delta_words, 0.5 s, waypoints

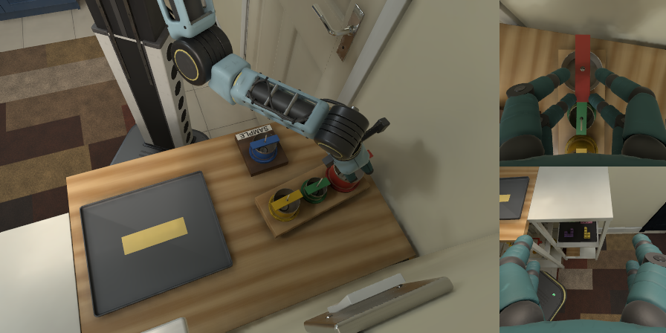R -732 485 365, 30 65 -70, -93 5 -35, 112, tips 19 -66 131, 19 66 131, -19 66 131, -19 -66 131. L 264 589 314, 42 88 22, 47 0 -88, 28, tips 19 22 131, 19 -22 131, -19 -16 132, -19 15 133. Base. Camera 734, 6 89 45, 100 -6 0

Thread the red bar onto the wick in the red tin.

R right 0 L down 26 away 2 tipnear 1 tipleft 1 open 1t500500500i500500500m500514495r500486495 B500500500
